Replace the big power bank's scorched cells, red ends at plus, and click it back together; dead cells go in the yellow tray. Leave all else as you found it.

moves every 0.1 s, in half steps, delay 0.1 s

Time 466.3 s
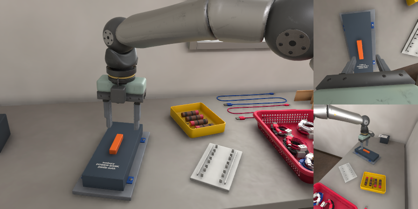C526 R482589406500600500599500486060e552513352

R536470479
R525480485e515474478
hold
R503498500
hold
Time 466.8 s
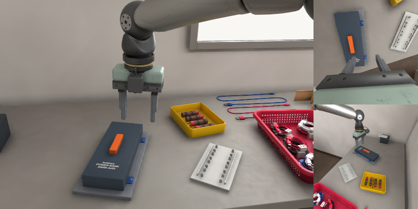C526 R491582402500600500599500486060e559503345

hold
hold
hold
hold
hold
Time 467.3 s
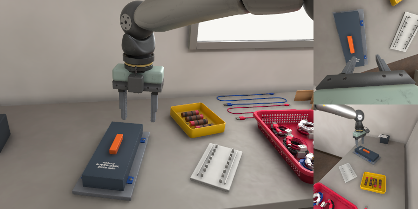C526 R491582402500600500599500486060e559503345

hold
hold
hold
hold
hold
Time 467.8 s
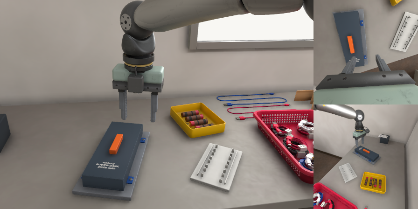C526 R491582402500600500599500486060e559503345

done
